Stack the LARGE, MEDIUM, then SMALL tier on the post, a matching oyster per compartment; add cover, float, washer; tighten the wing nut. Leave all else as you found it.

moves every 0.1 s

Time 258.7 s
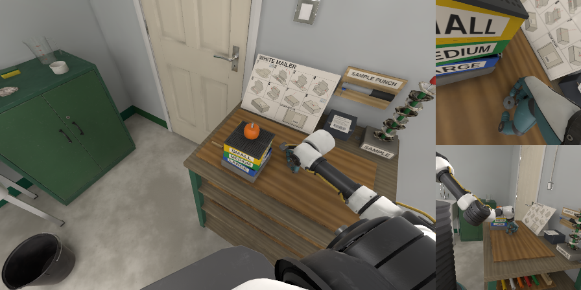C549 R575669368500598479499521598025t517519607i517574607m506544568r490542560l479539555e597605277 E476549

Rm500500506r500498505l500500502
Rr500499504l500500502
R499499500501500500500
R499499501503500500500m500500501r500500502l500500502
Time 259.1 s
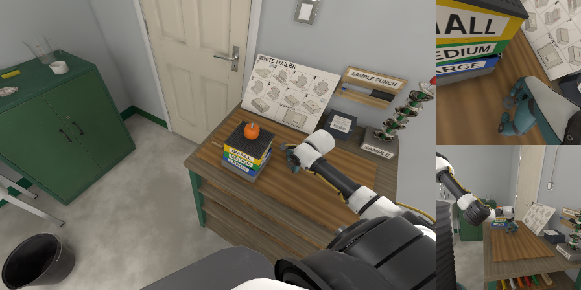C549 R575669368500598480499520598026t516519606i517575607m506544573r490541565l478539557e597605277 E476549

R499499501504500500500m500500501
R499499501504500500500l500500502
R499499501504500500500l501500502
R499499501504500500500
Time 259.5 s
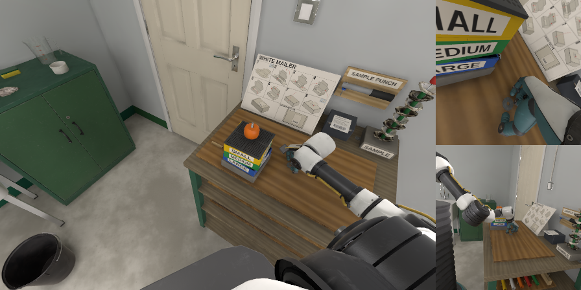C549 R575669369500599485499515599026t516519606i517575607m506544574r490540566l479539559e598605275 E476549

R499499502504500500500
R499499502504500500500
R499499502505500500500
R499499501505500500500
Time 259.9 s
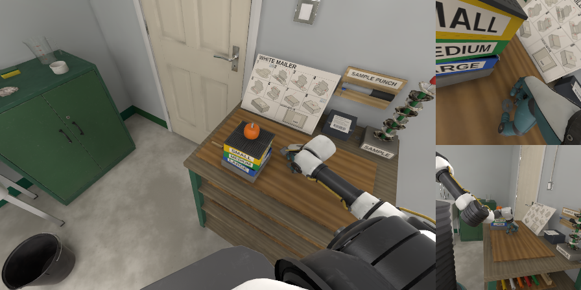C549 R575670370500599490499510599026t516519606i517575607m506544574r490540566l479539560e598605274 E476549

R499499501504500500500
R499498502504500500500
R500498502504500500500
R500498501504500500500
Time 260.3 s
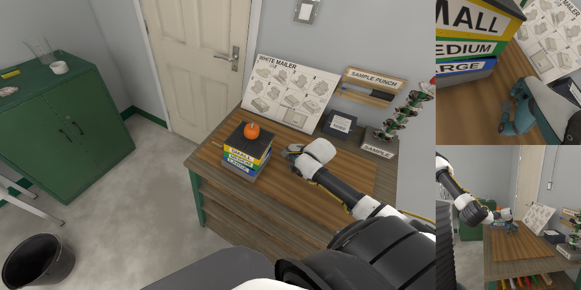C549 R575669371500600496499504600026t516519606i517575607m506544574r490540566l479539560e599605273 E476549

R500497501503500500500
R499495500
R500493500
R501491498
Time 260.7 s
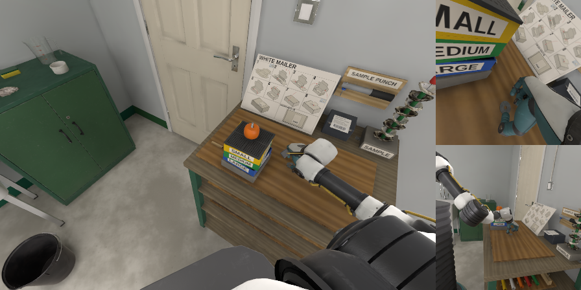C549 R575668371500600498499502600026t516519606i517575607m506544574r490540566l479539560e600604272 E476549

R503490498
R503490497
R503493498
R501496498
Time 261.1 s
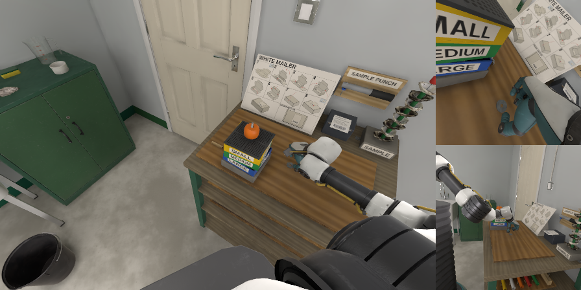C549 R577665371500600498499502600026t516519606i517575607m506544574r490540566l479539560e604598273 E476549

hold
hold
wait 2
R498501499
R497504499
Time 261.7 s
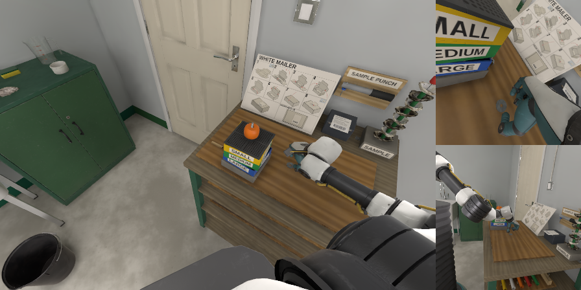C549 R577665370500600498499502600026t516519606i517575607m506544574r490540566l479539560e604598272 E476549

R497508499
R498509500
R498509500
R498507500
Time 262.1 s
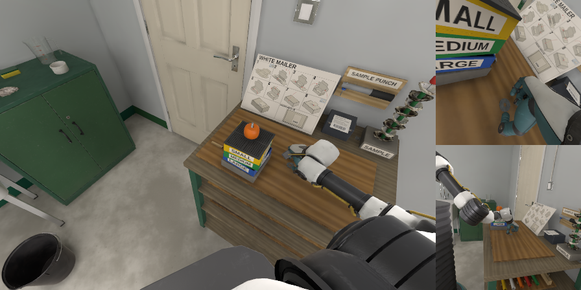C549 R576669370500600498499502600026t516519606i517575607m506544574r490540566l479539560e601603271 E476549

hold
hold
hold
R499499499
R499501499
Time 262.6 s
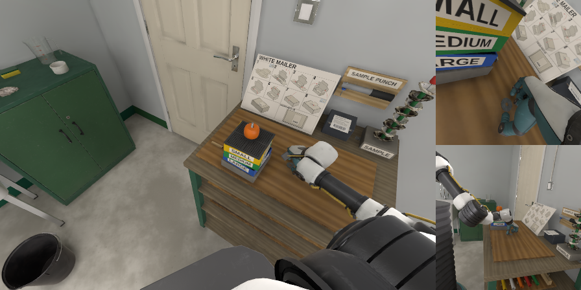C549 R576670370500600498499502600026t516519606i517575607m506544574r490540566l479539560e600604271 E476549

R499503500
R499505500
R499504500
R499498500
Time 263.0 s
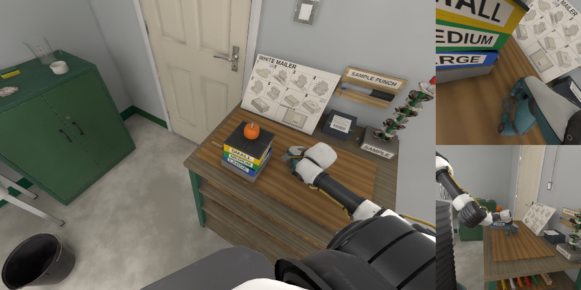C549 R576672371500600498499502600025t516519606i517575606m506544574r490540566l479539560e599606271 E476549

R499498499i500500502
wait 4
Rt500501500i500498500
Rt500504500i500495500
hold
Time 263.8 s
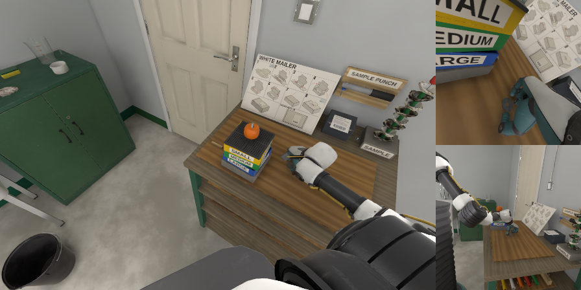C549 R576671370500600498499502600025t516519606i516574608m506544574r490540566l479539560e599605271 E476549

Rt500504500i500495500
Ri501495500
hold
Rt501503500i501496500
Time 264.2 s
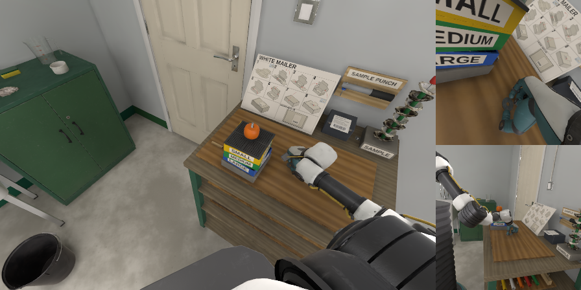C549 R576672370500600498499502600017t516524606i518567607m506544574r490540566l479539560e599605271 E476549

Rt501503500i500496500
Rt501503500i500496500
Rt500499500i499500500
Rt500502499i501498499m500500499r500500499l500500499
